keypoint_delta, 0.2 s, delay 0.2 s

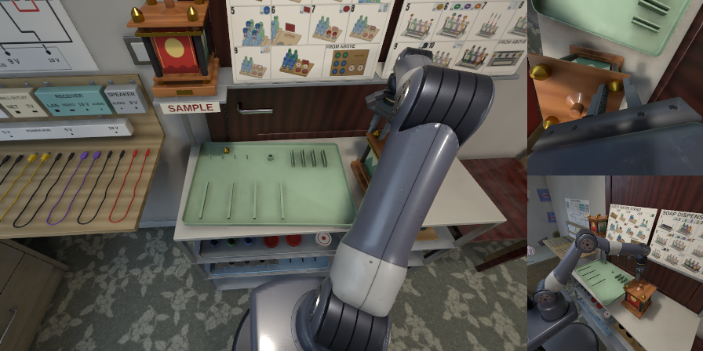R 373 497 575, 0 100 0, -57 -1 82, 31. Base. Camera 691, 0 78 62, 100 0 0

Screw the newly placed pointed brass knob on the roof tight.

R500500500482499526518499475 B500500500
